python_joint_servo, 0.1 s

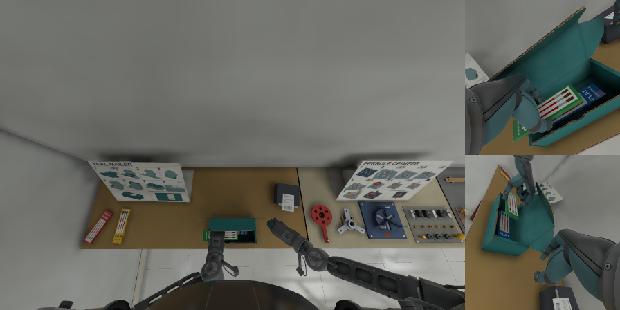R joints -18 70 -65 119 -80 -25 91, 173 -198 878, 32 7 -94, 51 83 24, 16, tips 15 25 124, 15 69 126, 6 43 74, -10 40 66. L joints -31 28 -60 113 -53 -65 82, 126 55 852, 0 0 -100, -100 -2 0, 25, tips 15 -19 124, 15 -74 125, 7 -45 63, -10 -43 55. Torso joints 558. Base. Head 0 69. Camera 216 0 1696, 36 0 -93, 0 -100 0
right.servo_j([-0.321, 1.218, -1.130, 2.082, -1.400, -0.436, 1.592])
right.gripper.move(0.016)
right.move_thumb(0.015, 0.025, 0.124)
right.move_index(0.015, 0.069, 0.126)
right.move_middle(0.006, 0.043, 0.074)
right.move_ring(-0.010, 0.040, 0.066)
left.servo_j([-0.543, 0.483, -1.049, 1.970, -0.928, -1.136, 1.426])
left.gripper.move(0.025)
left.move_thumb(0.015, -0.019, 0.124)
left.move_index(0.015, -0.074, 0.125)
left.move_middle(0.007, -0.045, 0.063)
left.move_ring(-0.010, -0.043, 0.055)
torso.move(0.558)
base.move(0.000, 0.000, 0.000)
head.move(-0.001, 1.199)

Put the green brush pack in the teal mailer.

right.servo_j([-0.320, 1.217, -1.130, 2.082, -1.401, -0.435, 1.593])
left.servo_j([-0.500, 0.359, -1.075, 1.884, -0.936, -1.143, 1.375])
left.gripper.move(0.010)
left.move_thumb(0.016, -0.030, 0.123)
left.move_index(0.016, -0.062, 0.123)
left.move_ring(-0.010, -0.042, 0.056)
